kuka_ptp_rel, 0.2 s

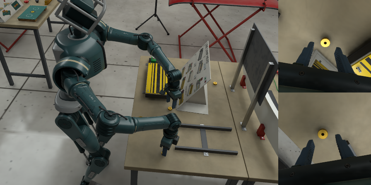R joints 83 51 -99 78 -90 76 -133, 518 -342 45, -3 1 -100, 34 94 0, 50. L joints 84 2 -101 57 -90 78 88, 542 -12 54, 2 1 -100, -52 86 0, 50. Torso joints 435. Base. Camera 419 -1129 1092, -5 75 -66, 100 9 3

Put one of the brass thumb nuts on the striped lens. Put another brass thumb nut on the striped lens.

R: PTP_REL {A1 -0.05, A2 -0.04, A3 -0.01, A4 -0.13, A5 0.01, A6 -0.03, A7 -0.10}
L: PTP_REL {A1 -0.61, A2 -0.23, A3 -0.25, A4 -0.52, A5 -0.26, A6 -0.52, A7 -0.18}
